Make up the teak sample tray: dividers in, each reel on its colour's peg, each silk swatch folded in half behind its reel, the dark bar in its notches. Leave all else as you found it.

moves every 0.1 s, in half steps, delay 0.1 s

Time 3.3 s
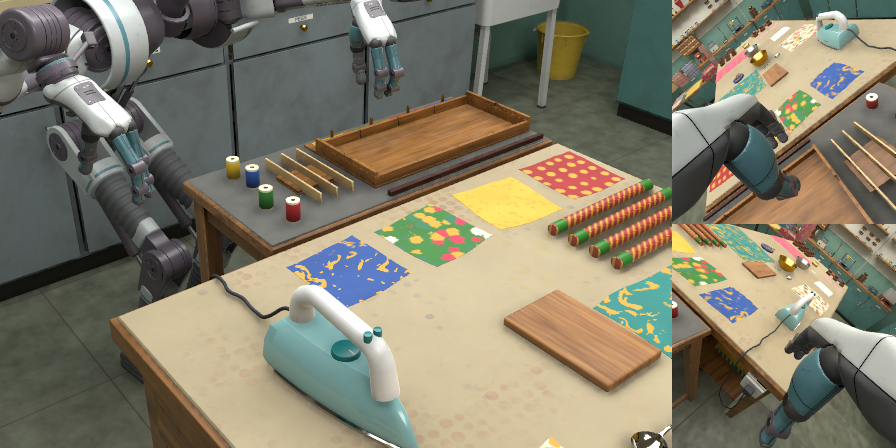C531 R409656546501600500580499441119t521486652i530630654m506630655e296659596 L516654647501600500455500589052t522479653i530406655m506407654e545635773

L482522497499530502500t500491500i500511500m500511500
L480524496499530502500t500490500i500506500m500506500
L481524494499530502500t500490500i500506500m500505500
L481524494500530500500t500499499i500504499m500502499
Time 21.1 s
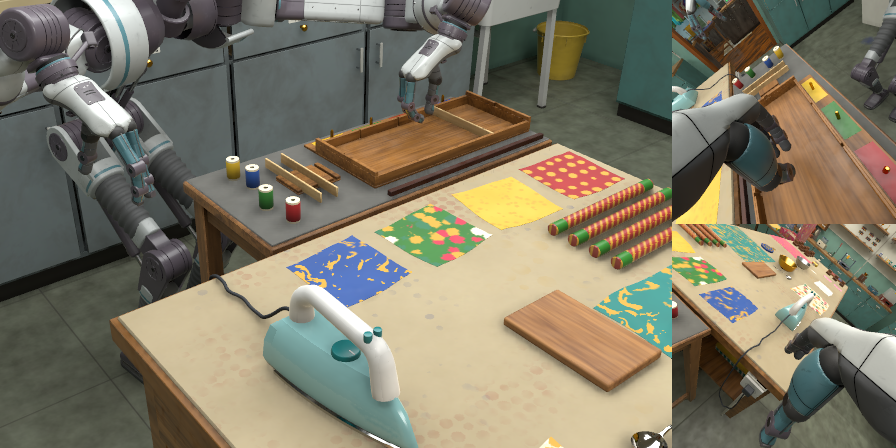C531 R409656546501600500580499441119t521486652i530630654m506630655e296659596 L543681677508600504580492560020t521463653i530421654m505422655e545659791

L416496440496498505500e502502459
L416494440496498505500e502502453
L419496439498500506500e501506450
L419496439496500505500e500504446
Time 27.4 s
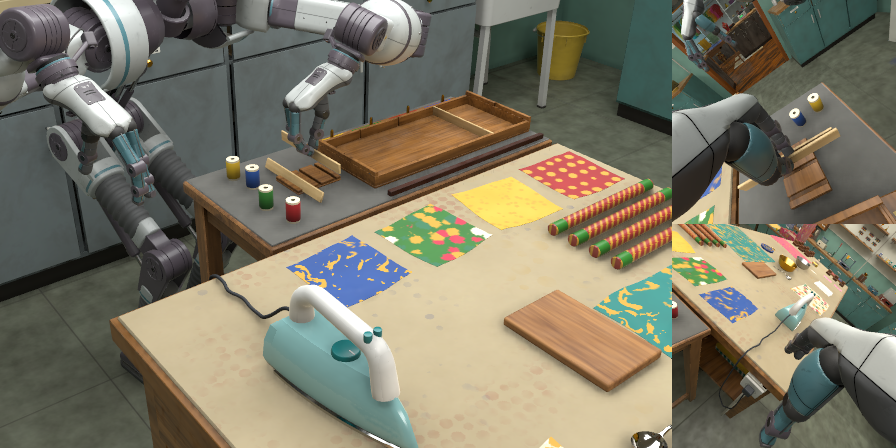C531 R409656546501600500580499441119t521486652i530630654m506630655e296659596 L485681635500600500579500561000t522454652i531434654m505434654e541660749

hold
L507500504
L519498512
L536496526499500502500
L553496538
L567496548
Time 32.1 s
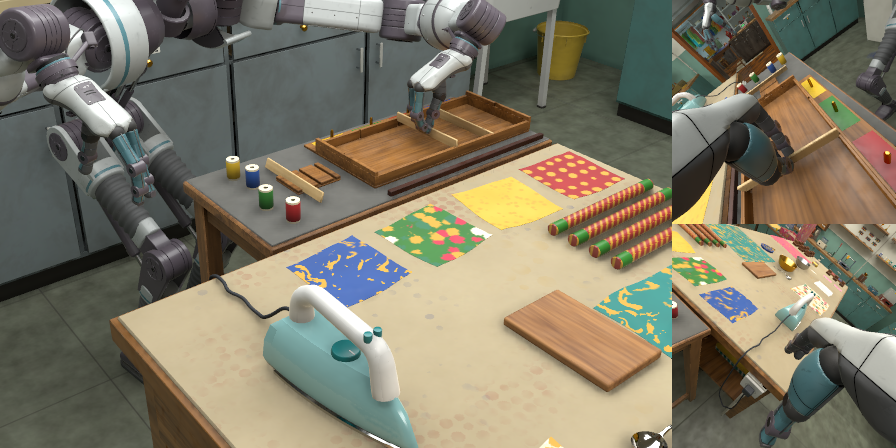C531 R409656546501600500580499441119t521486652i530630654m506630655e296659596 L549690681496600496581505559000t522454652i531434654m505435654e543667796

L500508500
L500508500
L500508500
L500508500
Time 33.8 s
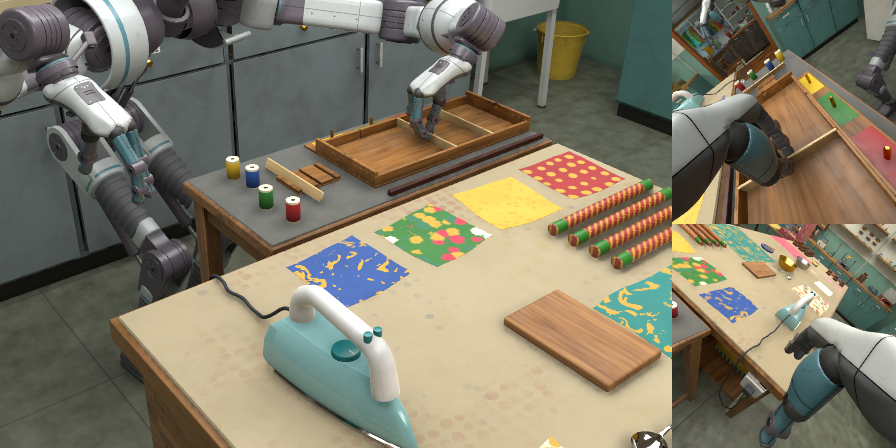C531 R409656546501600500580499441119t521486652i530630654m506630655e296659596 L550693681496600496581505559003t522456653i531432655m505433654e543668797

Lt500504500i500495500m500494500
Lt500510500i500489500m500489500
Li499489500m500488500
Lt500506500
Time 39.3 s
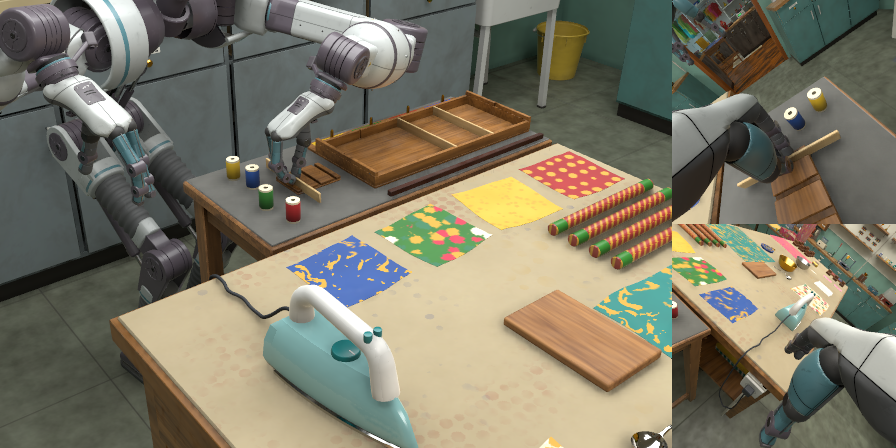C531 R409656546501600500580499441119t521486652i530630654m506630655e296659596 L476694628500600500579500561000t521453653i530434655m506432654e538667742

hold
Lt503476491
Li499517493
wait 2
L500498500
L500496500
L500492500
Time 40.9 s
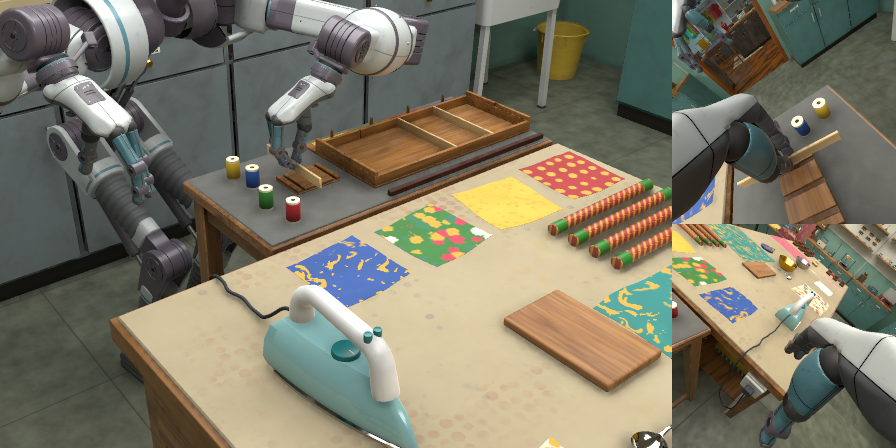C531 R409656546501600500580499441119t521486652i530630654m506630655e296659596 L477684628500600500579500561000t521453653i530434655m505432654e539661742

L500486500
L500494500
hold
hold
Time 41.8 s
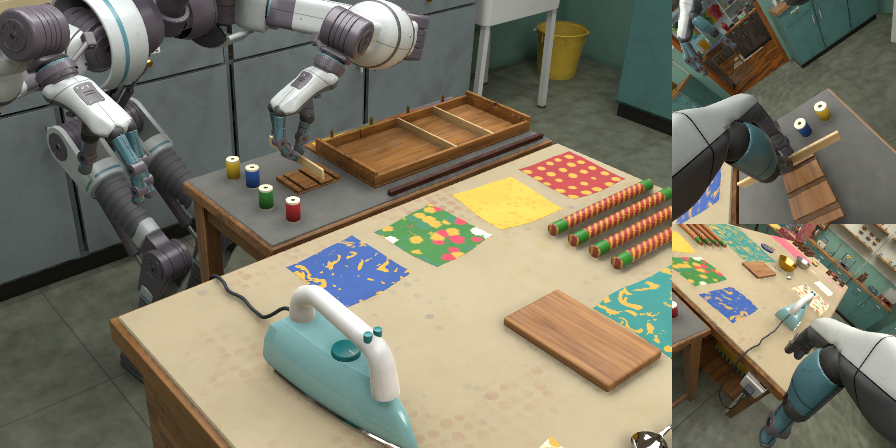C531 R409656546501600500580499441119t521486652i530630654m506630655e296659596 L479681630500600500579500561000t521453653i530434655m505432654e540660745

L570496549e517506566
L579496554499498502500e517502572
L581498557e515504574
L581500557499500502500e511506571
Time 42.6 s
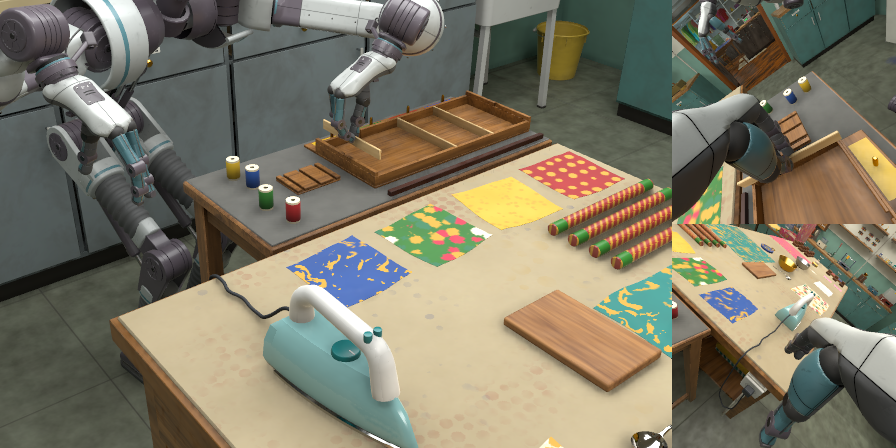C531 R409656546501600500580499441119t521486652i530630654m506630655e296659596 L511681652498600497578503563000t521453653i530434655m505432654e544663774

L562510544500500500500e501504544
L549512536e499508535
L538514527m501508496e499502529
L526518519e499504523
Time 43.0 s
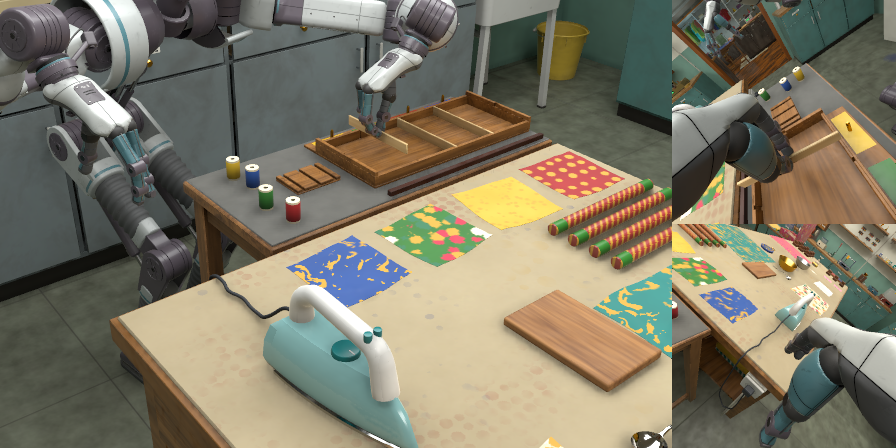C531 R409656546501600500580499441119t521486652i530630654m506630655e296659596 L523682661498600497578504563000t521453653i530434655m505432654e544664782

L519518512
L512516508
L508512507
L505508506
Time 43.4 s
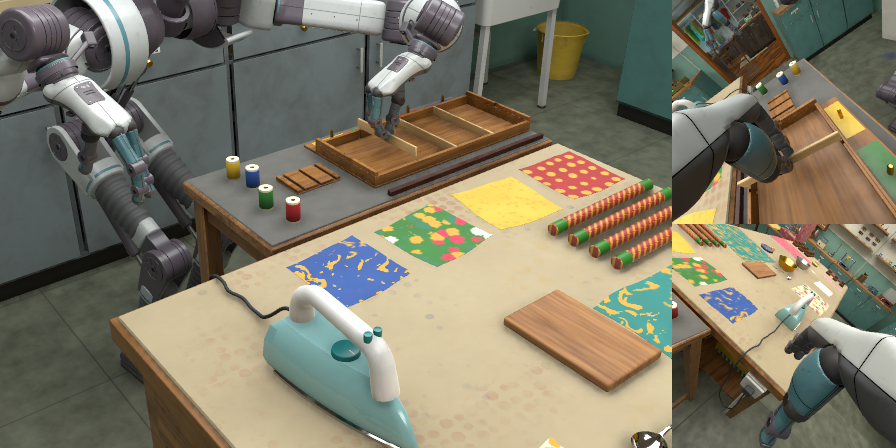C531 R409656546501600500580499441119t521486652i530630654m506630655e296659596 L526686663498600497578504563000t521453653i530434655m506432654e544665784

hold
hold
hold
L501500498
L501500498502498501500
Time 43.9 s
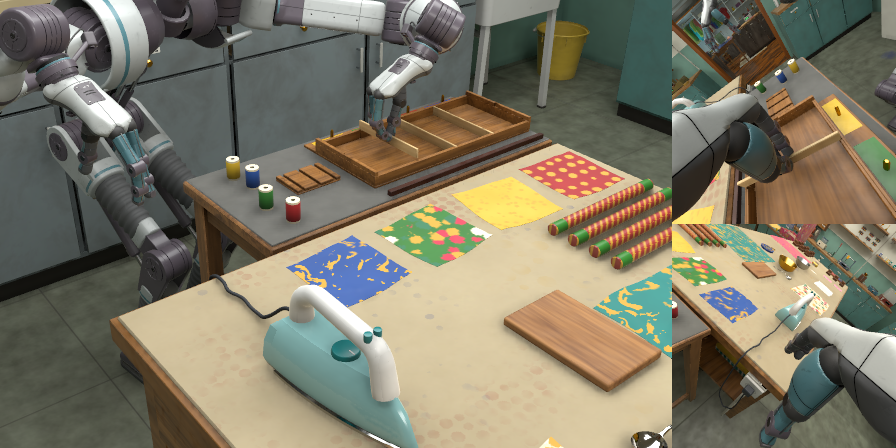C531 R409656546501600500580499441119t521486652i530630654m506630655e296659596 L527687664498600497578503563000t521453653i530434655m506432654e544665785

hold
L500502500
L500504500500498500500
L500506500
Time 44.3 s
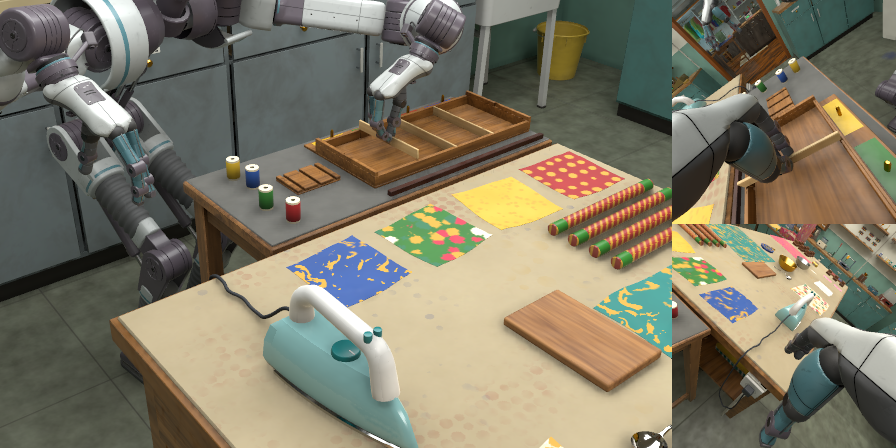C531 R409656546501600500580499441119t521486652i530630654m506630655e296659596 L527687664498600498577503564000t521453653i530434655m506432654e544665785

L500506500
L500506500
L500506500
L500506500
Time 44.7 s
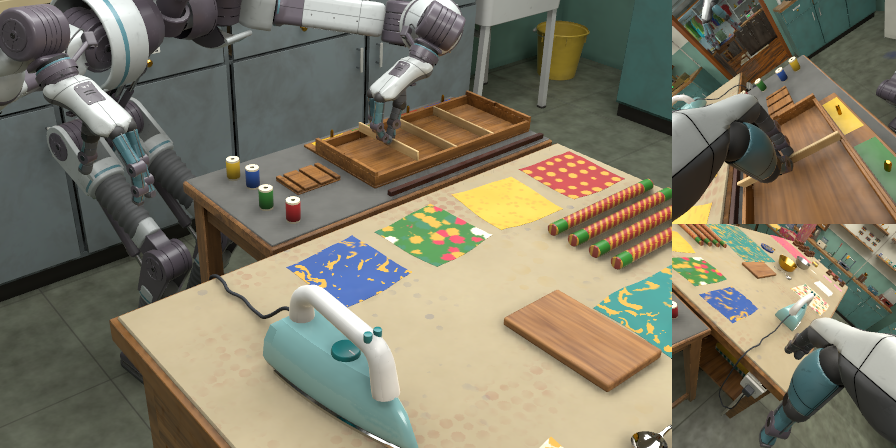C531 R409656546501600500580499441119t521486652i530630654m506630655e296659596 L527688664498600498577503564000t521453653i530434655m506432654e544666785

L500506500
L500506500
hold
L500502500
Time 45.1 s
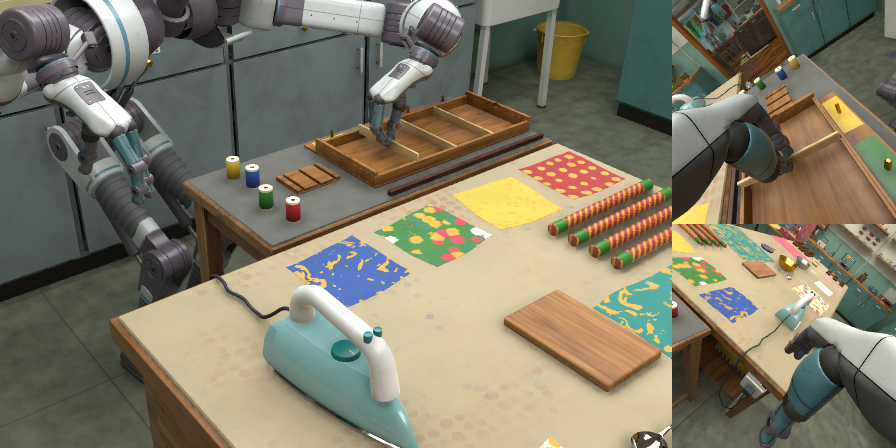C531 R409656546501600500580499441119t521486652i530630654m506630655e296659596 L527690664498600498577503564000t521453653i530434655m506432654e544667785

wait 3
L500502500
L500504500
L500506500
L500508500
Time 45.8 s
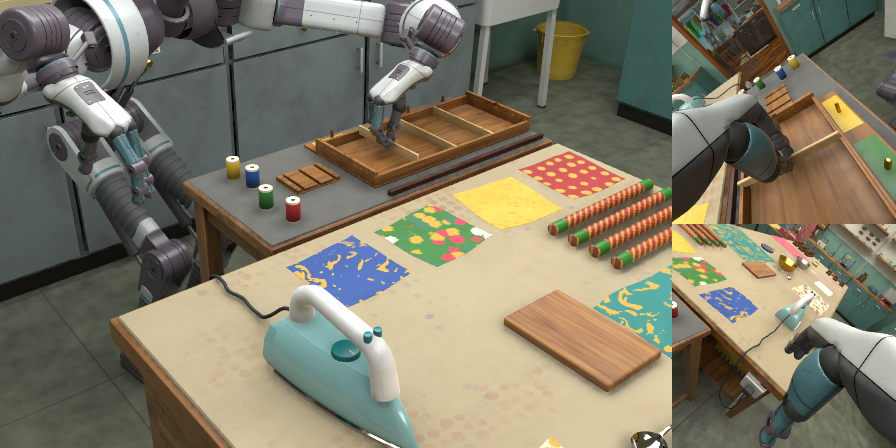C531 R409656546501600500580499441119t521486652i530630654m506630655e296659596 L527690664498600498577503564000t521453653i530434655m506432654e544667785

L500508500
L500508500
L500508500
L500508500
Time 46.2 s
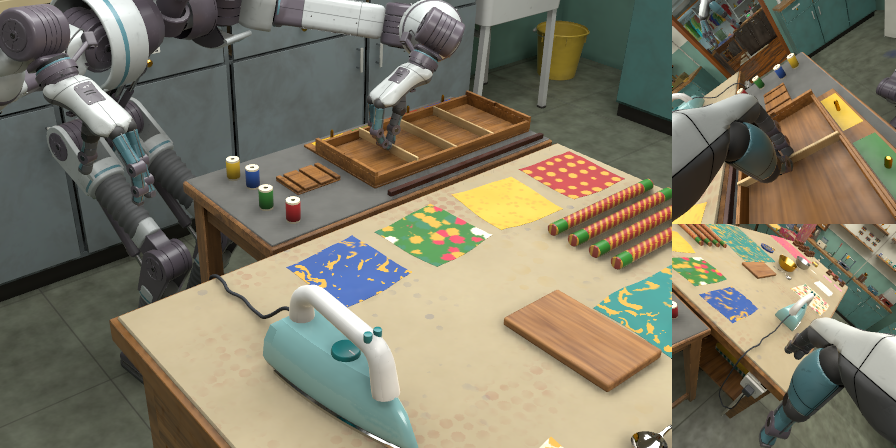C531 R409656546501600500580499441119t521486652i530630654m506630655e296659596 L527692664498600498577503564000t521453653i530434655m506432654e544668785

L500506500t504476491
L500504500
hold
L500502500
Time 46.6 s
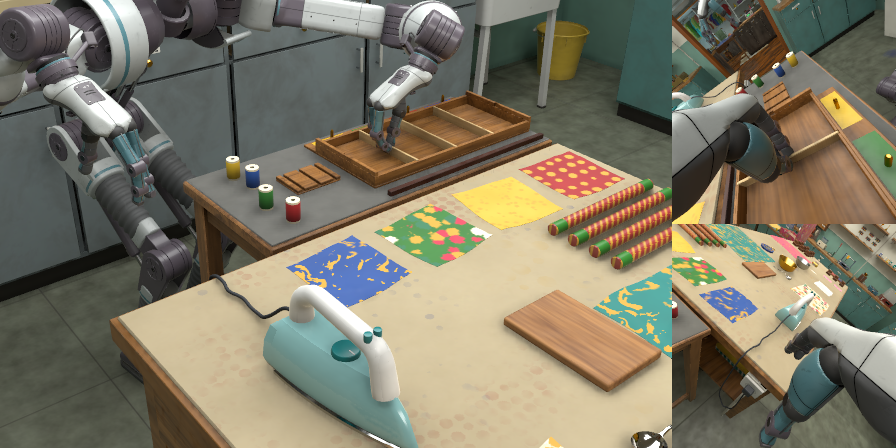C531 R409656546501600500580499441119t521486652i530630654m506630655e296659596 L527693664498600498577503564000t521453653i530434655m506432654e544668785

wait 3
Lt502488496i499509497m500504498
Lt500501500i500501500m500501500
Li500499500m500499500
hold
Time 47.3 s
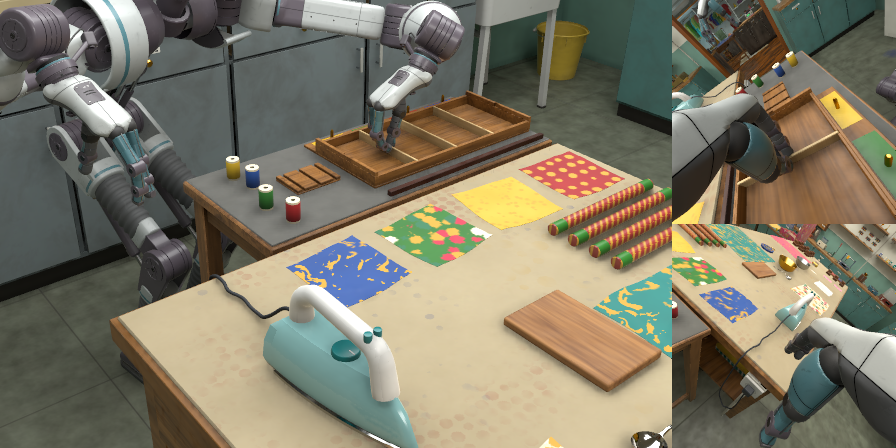C531 R409656546501600500580499441119t521486652i530630654m506630655e296659596 L527693664498600498577503564002t521455653i530433655m506432654e544669785

Lt500500499i500499500m500499500
Li500499500m500499500
Lt500504500i500495500m500495500
Lt501508500i500485500m500491500
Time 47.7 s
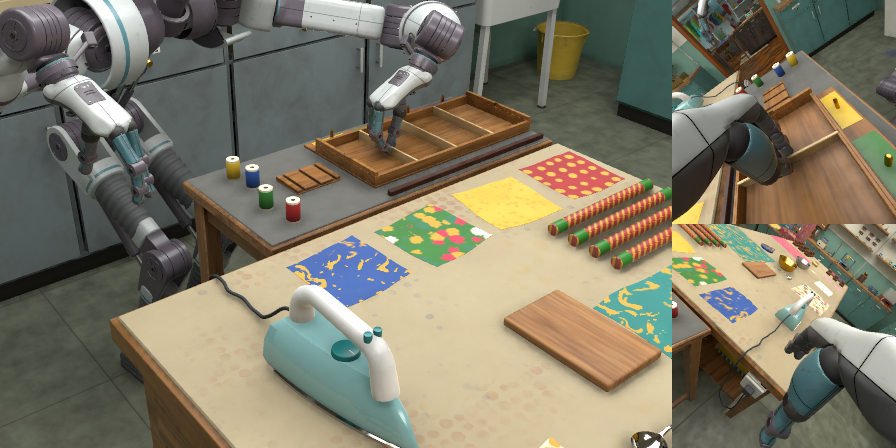C531 R409656546501600500580499441119t521486652i530630654m506630655e296659596 L527693664498600498577503564004t521456653i530431655m506430654e544669785

Li500490499
Lt500504500i500495499
Lt500501500m500499500
Li500501500
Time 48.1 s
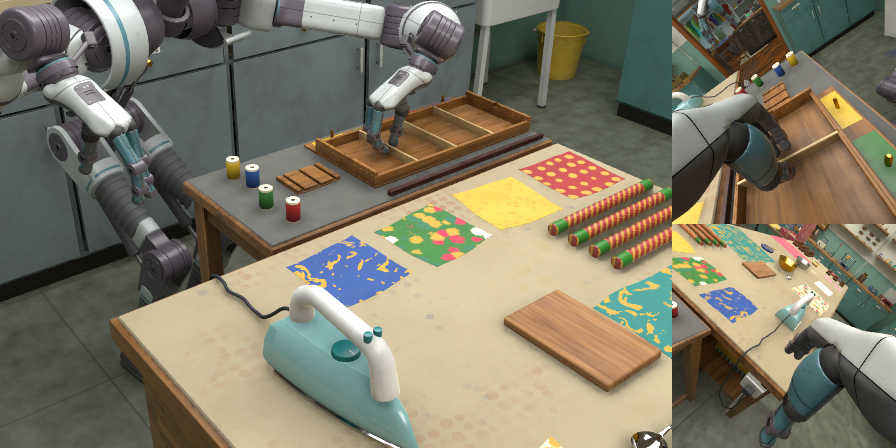C531 R409656546501600500580499441119t521486652i530630654m506630655e296659596 L527693664498600498577503564021t521463653i530422654m506422655e544669785

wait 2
L500494500t500504500i500496500m500496500
L500488500t500507500i500492500m500492500
L498476499t500510500i500490500m500489500
L495468496t500509500i500491500m500491500
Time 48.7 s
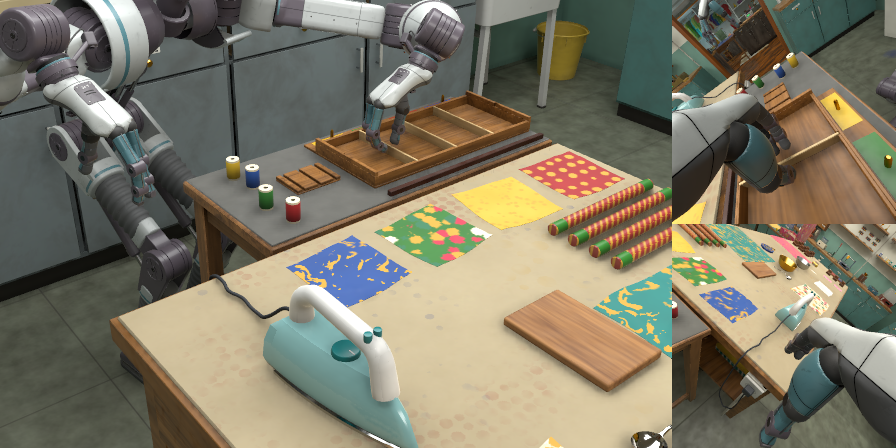C531 R409656546501600500580499441119t521486652i530630654m506630655e296659596 L527691664498600498577503564034t521469653i530415654m506414654e544668785

L486462491500498500500e504480489
L473462485500496500500e504478487
L453468477500492500500m500499500e503478482
L433476466500490500500
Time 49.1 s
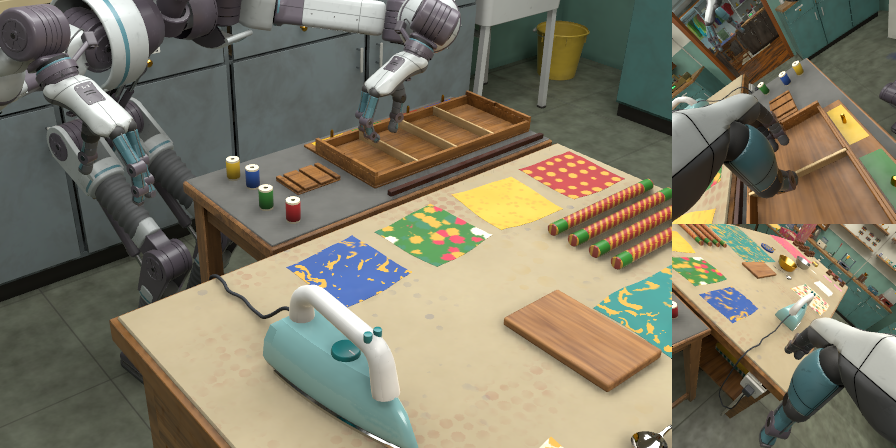C531 R409656546501600500580499441119t521486652i530630654m506630655e296659596 L521683661498600498575503567045t521475653i530409654m506409654e545663782

L417484457502488501500
L411488451500486500500
L407490450501484498500e500486452
L404490451501484498500e498482445
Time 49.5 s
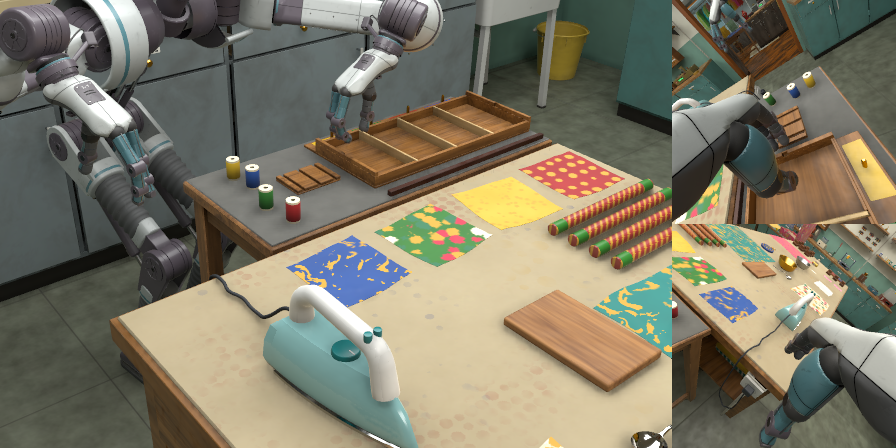C531 R409656546501600500580499441119t521486652i530630654m506630655e296659596 L504681651499600499568501574045t521475653i530409654m506409655e545661773

L402490451500484500500e497482442
L404490451498484499500e493484435
L408492452498486499500e493482437
L410492453500486500500e490480432
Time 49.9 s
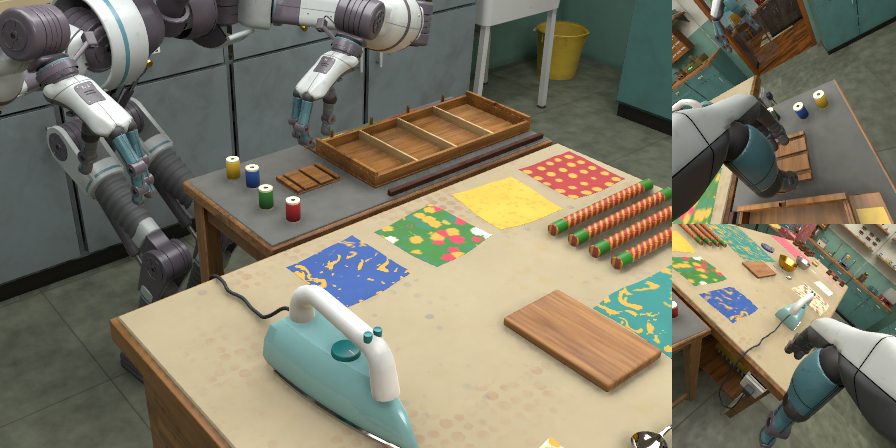C531 R409656546501600500580499441119t521486652i530630654m506630655e296659596 L484678641500600500559500581045t521475653i530409654m506409655e544657760

L415496457500488500500e487482433
L422500461498490499500e486486439
L437506468498494499500
L447510475
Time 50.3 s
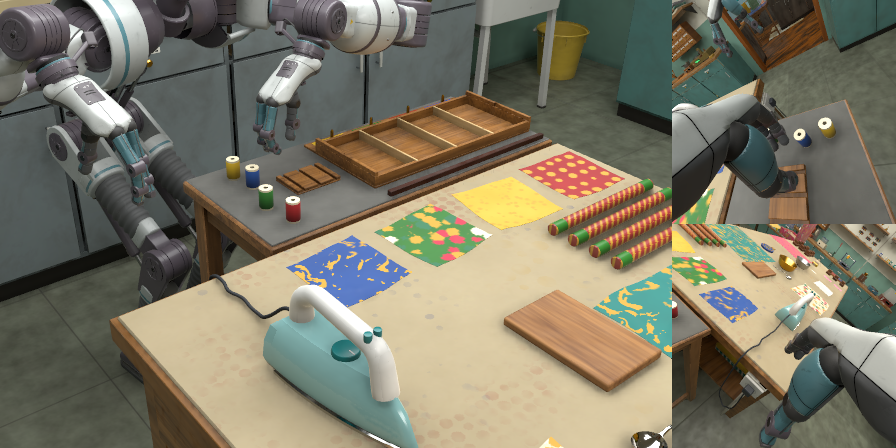C531 R409656546501600500580499441119t521486652i530630654m506630655e296658596 L468678633500600500553500585045t521475653i530409654m506409655e541654747

L454514479
L457516482
L463516484
L469512486
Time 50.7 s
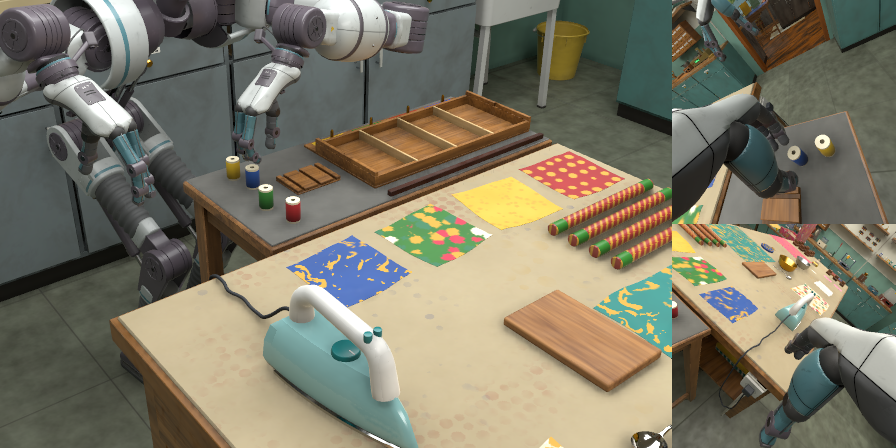C531 R409656546501600500580499441119t521486652i530630654m506630655e296659596 L459681629500600500553500585045t521475653i530409654m506409655e538655739

L478508491500498500500
L485506493
hold
hold
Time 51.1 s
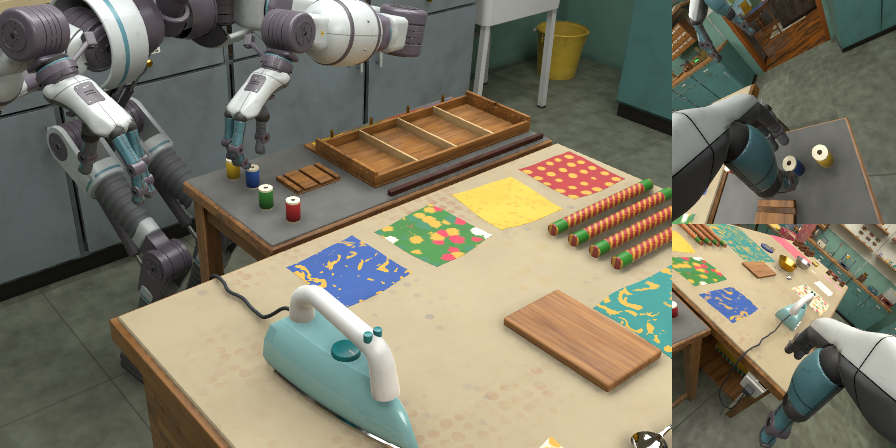C531 R409656546501600500580499441119t521486652i530630654m506630655e296659596 L456683627500600500552500585045t521475653i530409654m506409655e537655736

hold
L499502502
L499506502
L502512501e503502505
L502516501e504504508
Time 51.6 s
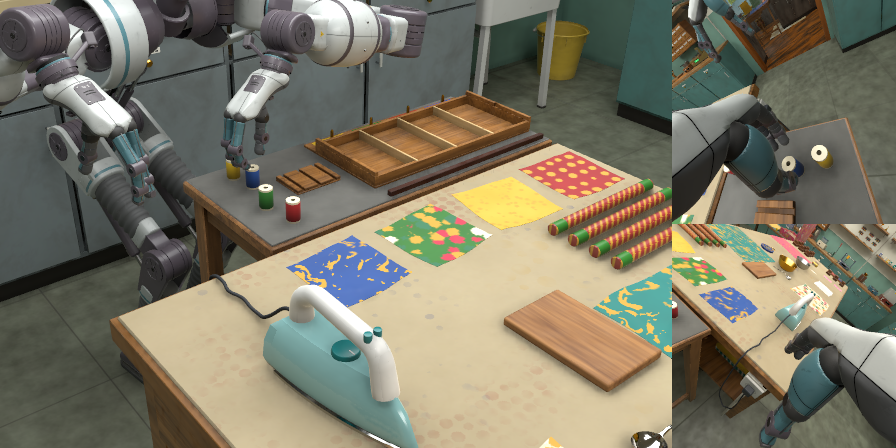C531 R409656546501600500580499441119t521486652i530630654m506630655e296659596 L456684627500600500552500585045t521475653i530409654m506409655e537656737

L502518501e504508508
L501520503
L499520502
L500518500
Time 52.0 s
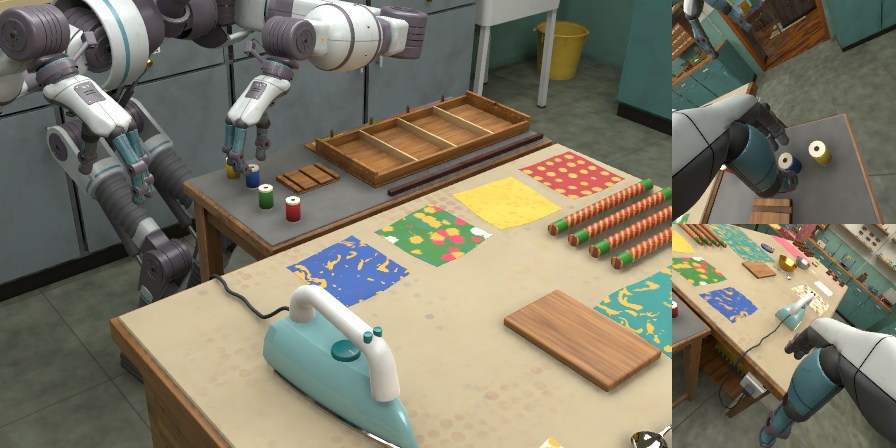C531 R409656546501600500580499441119t521486652i530630654m506630655e296659596 L456688628500600500552500585045t521475653i530409654m506409655e538658738

L500514500
hold
L500502500
hold
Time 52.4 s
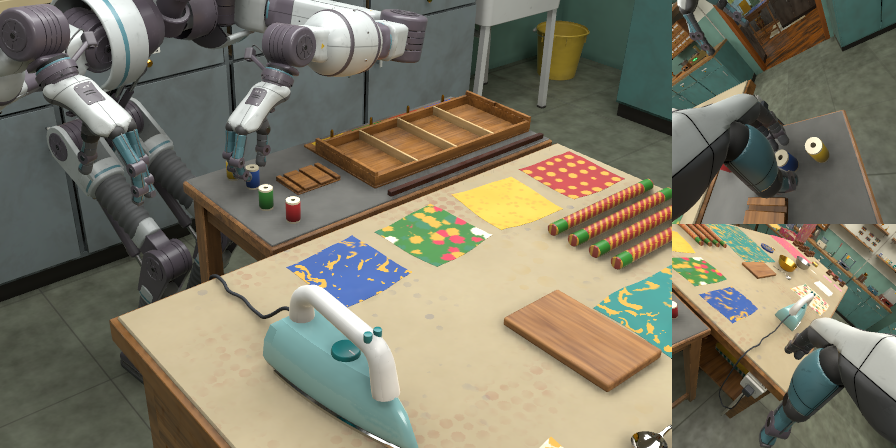C531 R409656546501600500580499441119t521486652i530630654m506630655e296659596 L456690628500600500552500585045t521475653i530409654m506409655e538659738

hold
Lt500497500i500503500m500504500
Lt500495500i500504500m500505500
Li500504500m500505500
Lt500496500i500504500m500505500
Lt500497500i500504500m500505500
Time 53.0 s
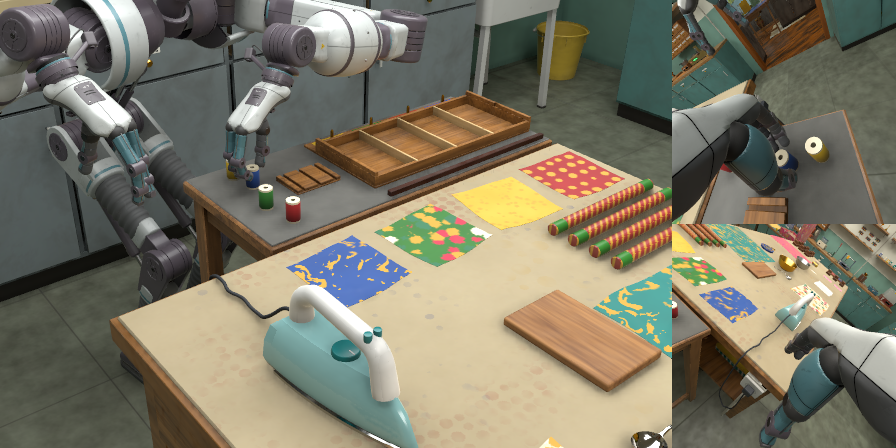C531 R409656546501600500580499441119t521486652i530630654m506630655e296659596 L456690628500600500552500585036t521470653i530413654m506414655e538659738

Lt500497500i500504500m500505500
Lt500496500i500504500m500505500
Lt500496500i500504500m500505500
Lt500496500i500504500m500505500
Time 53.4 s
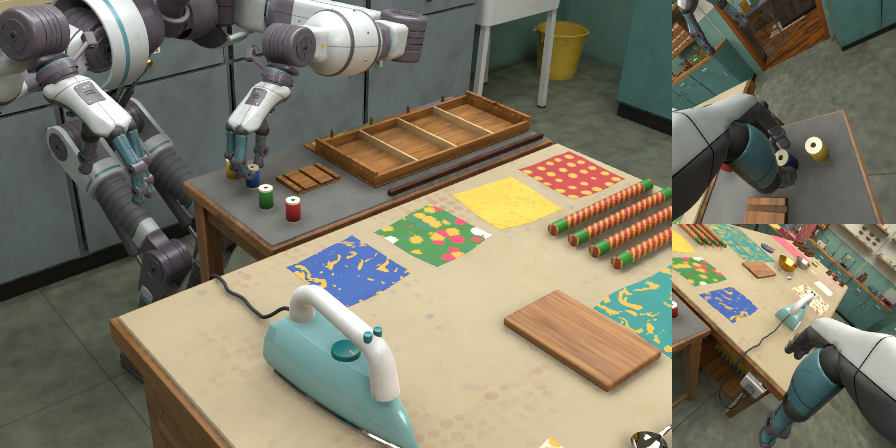C531 R409656546501600500580499441119t521486652i530630654m506630655e296659596 L456690628500600500552500585027t522467653i530418654m506420655e538659738

Lt500496500i500504500m500505500
Lt500496500i500504500m500505500
Lt500501500i500505500m500500499
Lt500498500i500501500m500502499
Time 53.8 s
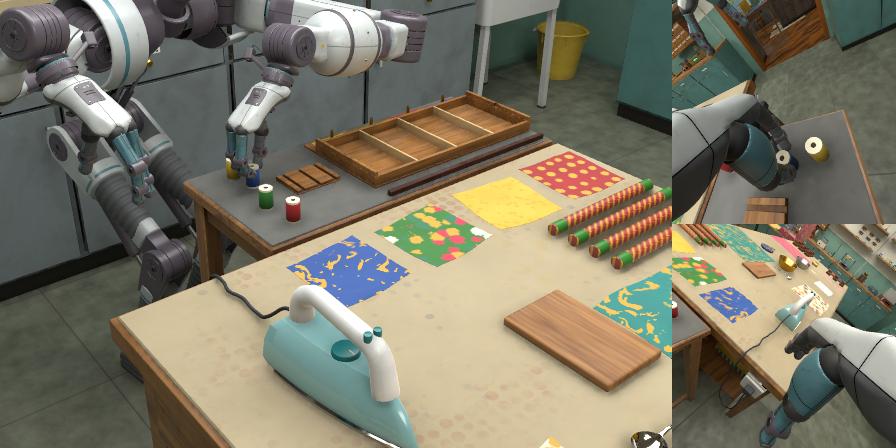C531 R409656546501600500580499441119t521486652i530630654m506630655e296659596 L456690628500600500552500585021t522464654i530422655m506424655e538659738

L500502500t500493498i500502499m500503499
Lt501489497i500503498m500504499
Lt500491498
Lt500492498i500505499m500505498
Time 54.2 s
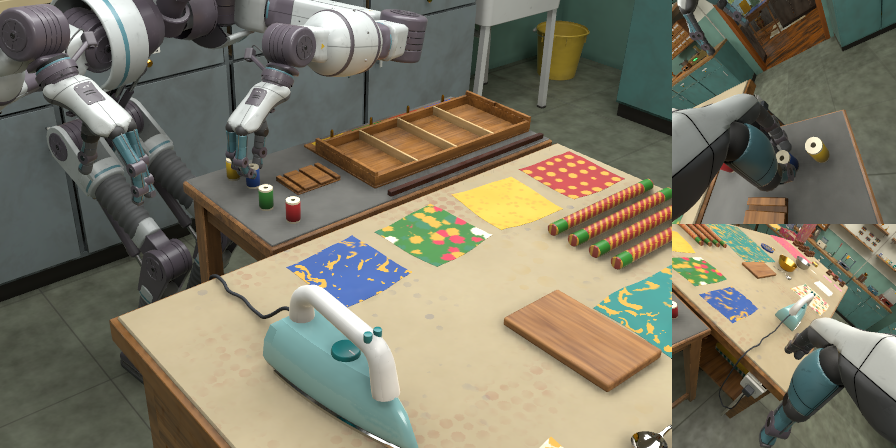C531 R409656546501600500580499441119t521486652i530630654m506630655e296659596 L456690628500600500552500585018t522462653i530423654m505424655e538659738

hold
hold
L500498500
L500494500
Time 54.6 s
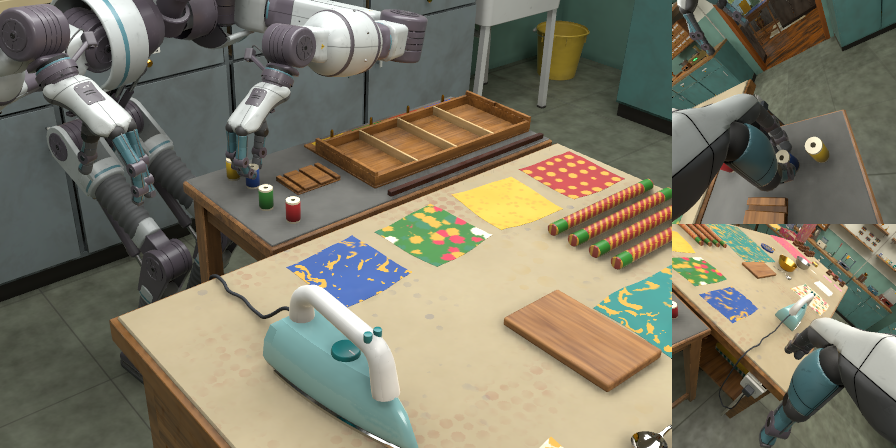C531 R409656546501600500580499441119t521486652i530630654m506630655e296659596 L456690628500600500552500585018t522462653i530424654m505424655e538659738

L500490500
L502484501
L502478501
L504472501
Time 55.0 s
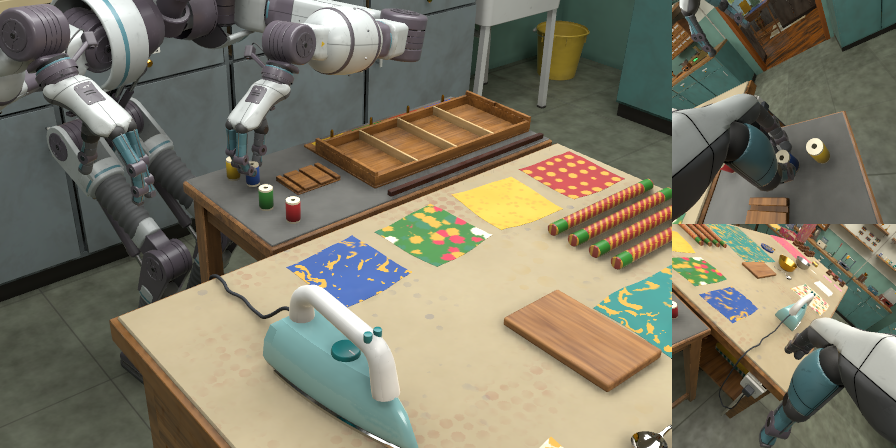C531 R409656546501600500580499441119t521486652i530630654m506630655e296659596 L456688628500600500552500585018t522462653i530424654m505424655e538657738

L503468503
L506466506
L506464506e503476505
L507466504e503476505
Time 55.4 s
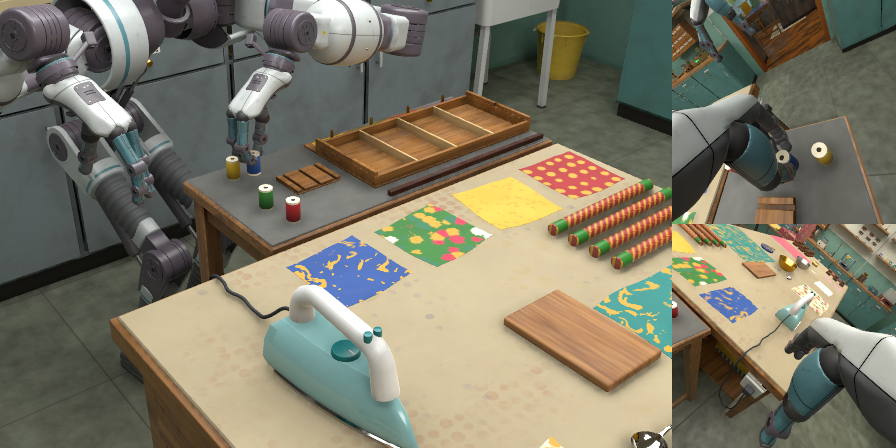C531 R409656546501600500580499441119t521486652i530630654m506630655e296659596 L457681629500600500552500585018t522462653i530424654m505424655e538654738

L505476504e501484503
L504488501e501494503
L502494501e500496500
Le500498500
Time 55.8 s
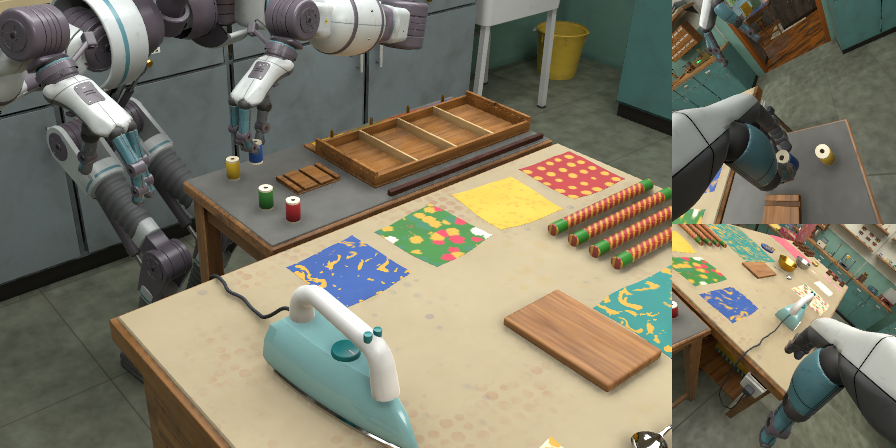C531 R409656546501600500580499441119t521486652i530630654m506630655e296659596 L458676629500600500552500585018t522462653i530424654m505424655e538651739

hold
hold
L506500508
L515498519t499493498m501505498
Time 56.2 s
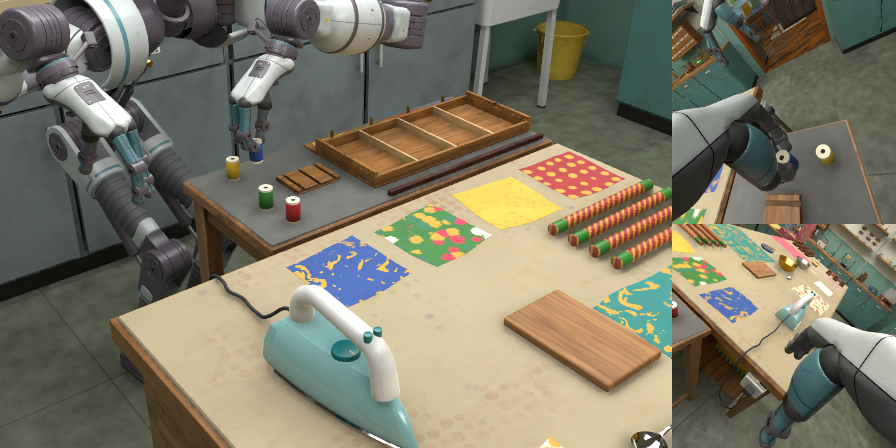C531 R409656546501600500580499441119t521486652i530630654m506630655e296659596 L458676630500600500552500585018t522462653i530424654m505424655e539651739

L532496539
L546494554
L562494570e524504589
L568494578t499491498e523504601
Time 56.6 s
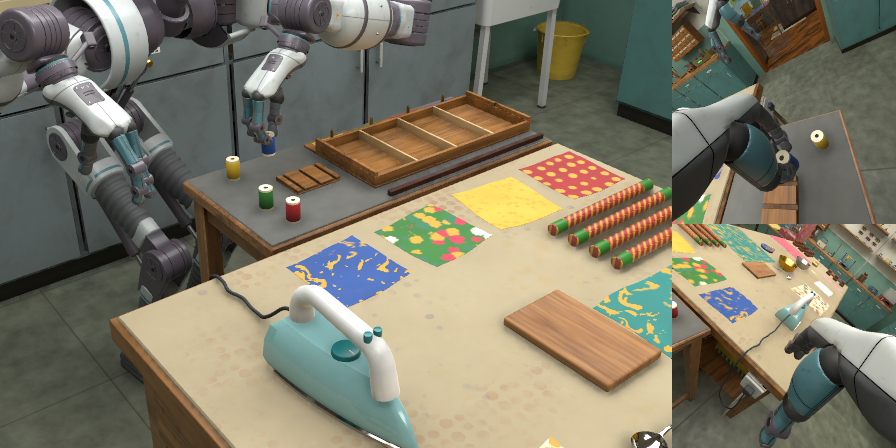C531 R409656546501600500580499441119t521486652i530630654m506630655e296659596 L467675640500600500552500585018t522463653i530424654m506424655e542653752

L574494580t499490498i499505498e519506607
L577496576t500488497i499506498m501506498e513508605
L579500575e508510601
L580500573504500501500e504508600
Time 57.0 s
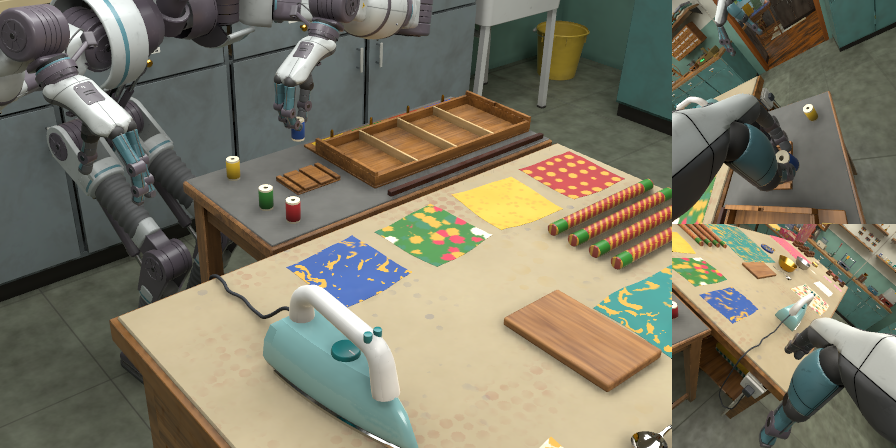C531 R409656546501600500580499441119t521486652i530630654m506630655e296659596 L483674656500600499552501585018t521463653i530424654m506424655e545655774

L579502575t500489497e500506601
L580500573e495504597
L580500573502500501500e491506596
L580500573e488504593
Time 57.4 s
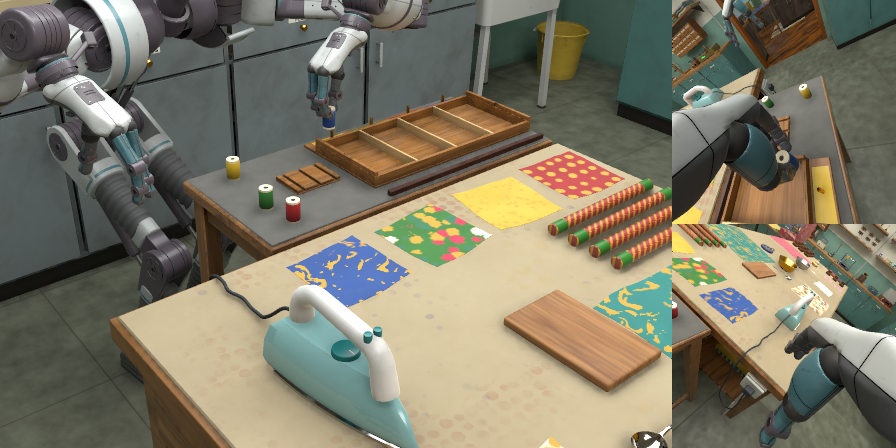C531 R409656546501600500580499441119t521486652i530630654m506630655e296659596 L499675672500600500552500585018t521462653i530424654m506424655e544656795

L582500574e485502589
L582500574504500501500e483500583
L580500573e481500576
L580500573e479498573
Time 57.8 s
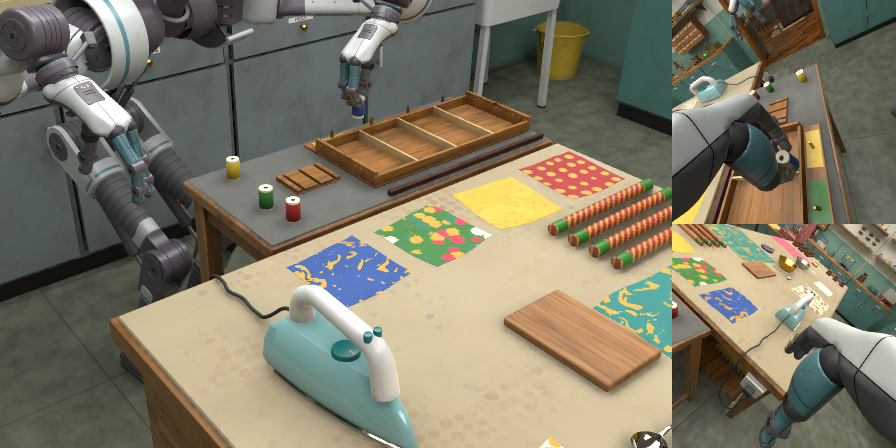C531 R409656546501600500580499441119t521486652i530630654m506630655e296659596 L515675687499600501552500585018t521462653i530424654m506424655e541657813

L580500573e478496571
L580500573502500501500e477496560
L580500573504500501500e478496558
L580500573e478494552
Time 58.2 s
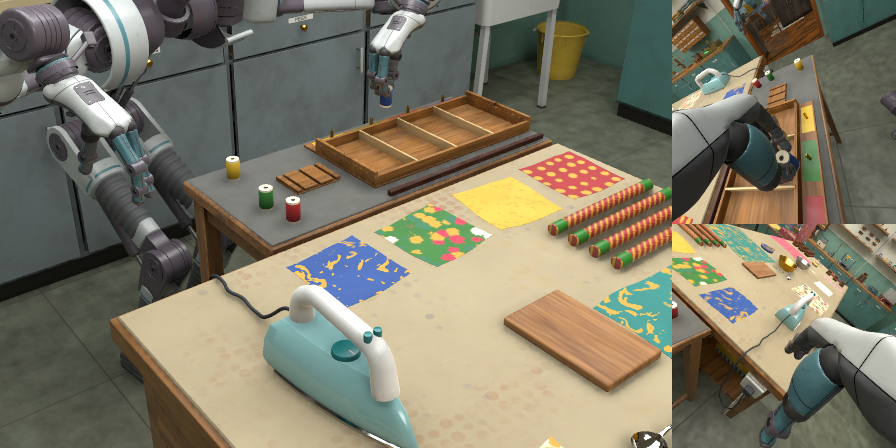C531 R409656546501600499580499441119t521486652i530630654m506630655e296659596 L532675702498600501552500585018t521462653i530424654m506424655e536656827

L580500573e479494548
L580498573e478492543
L578502573502500501500e483496534
L575502569t500490498i500505499e484494531
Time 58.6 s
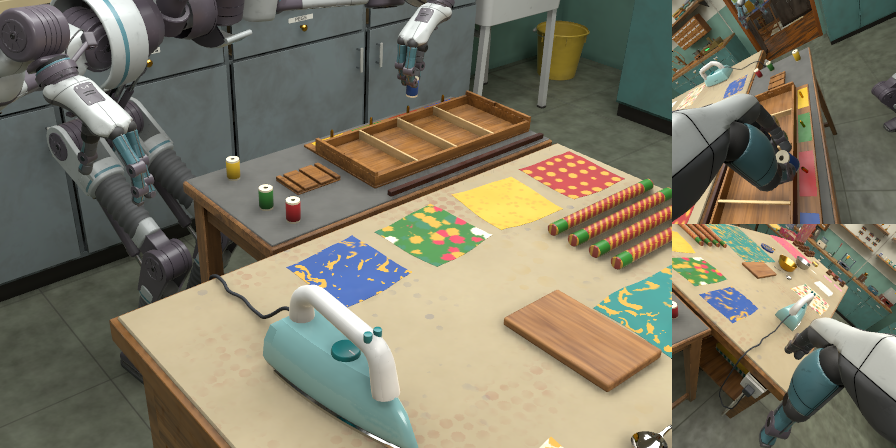C531 R409656546501600499580499441119t521486652i530630654m506630655e296659596 L548674718498600502552500585018t521462653i530424654m506424655e531655837

L569506561t501489497
L561506553503500499500
L546514540i499506498
L535518528
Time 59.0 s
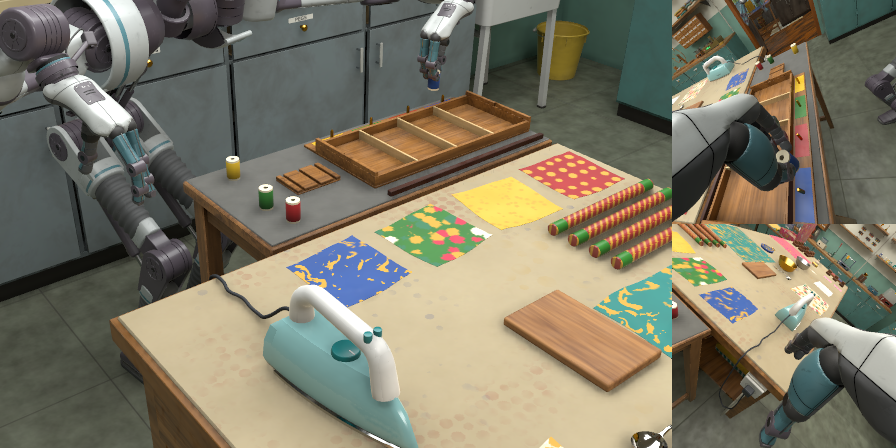C531 R409656546501600500580499441119t521486652i530630654m506630655e296659596 L560676729497600502552500585018t522462653i530424655m506424655e529655841

L523518520t500491498i499505498
L517516514t499493499i500503499m500505498
L510512507
L507508504t500492498
